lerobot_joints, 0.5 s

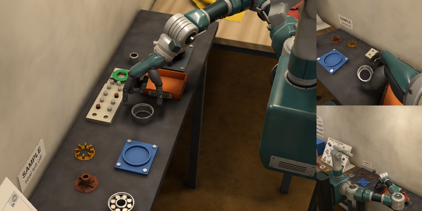R joints 91 66 -90 128 -103 48 -121, 453 -71 54, -14 42 -90, 95 30 -1, 53, tips 15 1 124, 15 93 125, 6 43 74, -10 40 66, -22 39 59. Torso joints 602. Camera 81 957 1025, 22 -71 -67, -95 -31 1
{"j1.pos": 90.8, "j2.pos": 66.2, "j3.pos": -90.5, "j4.pos": 128.4, "j5.pos": -103.1, "j6.pos": 47.8, "j7.pos": -121.1, "grip.pos": 55, "thumb_x.pos": 15.3, "thumb_y.pos": 0.6, "thumb_z.pos": 124.4, "index_x.pos": 15.1, "index_y.pos": 93.2, "index_z.pos": 125.1, "middle_x.pos": 5.9, "middle_y.pos": 43.5, "middle_z.pos": 74.3, "ring_x.pos": -10.1, "ring_y.pos": 40.4, "ring_z.pos": 66.3, "little_x.pos": -21.6, "little_y.pos": 38.6, "little_z.pos": 59.4, "t1.pos": 601.8}

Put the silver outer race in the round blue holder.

{"j1.pos": 87.2, "j2.pos": 65.6, "j3.pos": -91.9, "j4.pos": 128.5, "j5.pos": -108.5, "j6.pos": 45.3, "j7.pos": -119.1, "grip.pos": 55, "thumb_x.pos": 15.3, "thumb_y.pos": 0.5, "thumb_z.pos": 124.4, "index_x.pos": 15.1, "index_y.pos": 93.2, "index_z.pos": 124.9, "middle_x.pos": 6.0, "middle_y.pos": 43.5, "middle_z.pos": 74.2, "ring_x.pos": -10.2, "ring_y.pos": 40.8, "ring_z.pos": 66.4, "little_x.pos": -21.3, "little_y.pos": 38.5, "little_z.pos": 59.4, "t1.pos": 601.9}
